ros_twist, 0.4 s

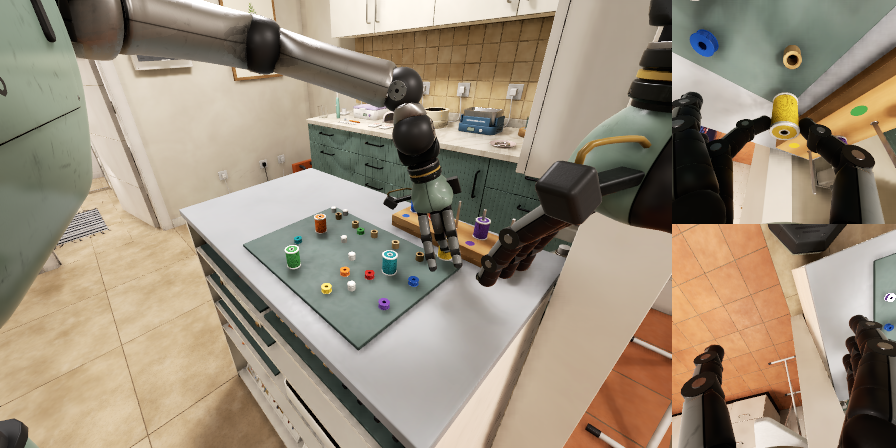R 446 -190 245, 0 0 -100, 0 100 0, 126, tips 0 -75 145, 23 74 147, 0 74 147, -23 74 147. L 639 131 70, 25 -25 -94, 71 71 -1, 27, tips 0 24 144, 23 -86 141, 0 -20 146, -23 -89 140. Base. Camera 211 -253 422, 36 79 -49, 90 -44 -5

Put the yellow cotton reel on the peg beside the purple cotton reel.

right_twist: {linear: {x: 0.001, y: -0.001, z: 0.000}, angular: {x: 0.00, y: 0.00, z: 0.00}}
right_gripper: {position: 0.126}
right_thumb: {thumb_x: 0.000, thumb_y: 0.000, thumb_z: 0.000}
right_index: {index_x: 0.000, index_y: 0.000, index_z: 0.000}
right_middle: {middle_x: 0.000, middle_y: 0.000, middle_z: 0.000}
right_ring: {ring_x: 0.000, ring_y: 0.000, ring_z: 0.000}
left_twist: {linear: {x: 0.132, y: -0.046, z: 0.120}, angular: {x: -0.03, y: 0.02, z: 0.00}}
left_gripper: {position: 0.012}
left_thumb: {thumb_x: 0.000, thumb_y: 0.000, thumb_z: 0.000}
left_index: {index_x: 0.000, index_y: 0.015, index_z: 0.008}
left_middle: {middle_x: 0.000, middle_y: 0.000, middle_z: 0.000}
left_ring: {ring_x: 0.000, ring_y: 0.018, ring_z: 0.009}
cmd_vel: {linear: {x: 0.000, y: 0.000}, angular: {z: 0.000}}
